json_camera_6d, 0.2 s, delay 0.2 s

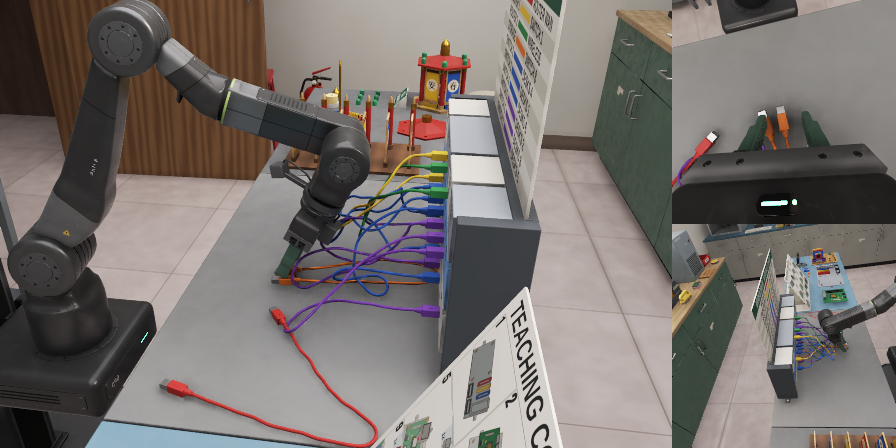R -80 64 1055, -42 73 53, 28 -45 85, 50. Base. Camera 591, 0 -88 -48
{"arm": {"position": [-0.080, 0.064, 1.055], "rotation": [-0.862, -0.507, 0.012, 0.278, -0.455, 0.846], "gripper": 0.050}, "base": [0.000, 0.000, 0.000]}

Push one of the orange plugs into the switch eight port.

{"arm": {"position": [-0.083, 0.068, 1.057], "rotation": [-0.861, -0.509, 0.006, 0.278, -0.461, 0.843], "gripper": 0.062}, "base": [0.000, 0.000, 0.000]}
